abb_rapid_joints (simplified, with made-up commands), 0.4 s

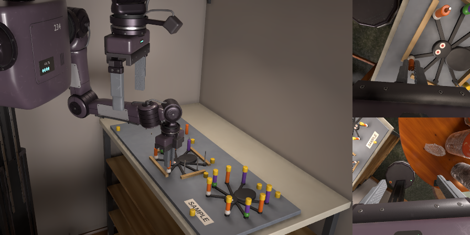R joints -24 146 43 102 -81 49 139, 454 -235 497, 0 0 -100, 0 -100 0, 110. L joints -2 7 -12 101 39 -100 129, 427 229 65, 0 0 -100, 42 91 0, 12. Torso joints 841. Base. Camera 694 -865 745, -20 89 -40, 97 24 4
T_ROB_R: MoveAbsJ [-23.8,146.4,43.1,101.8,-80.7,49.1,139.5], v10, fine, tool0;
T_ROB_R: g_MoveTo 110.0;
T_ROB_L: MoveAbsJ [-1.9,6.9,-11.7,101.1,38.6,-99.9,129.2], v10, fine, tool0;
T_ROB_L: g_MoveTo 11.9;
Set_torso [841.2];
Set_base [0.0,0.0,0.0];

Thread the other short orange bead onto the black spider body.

T_ROB_L: MoveAbsJ [-2.1,6.5,-11.5,100.6,38.6,-99.2,128.9], v10, fine, tool0;
T_ROB_L: g_MoveTo 33.9;
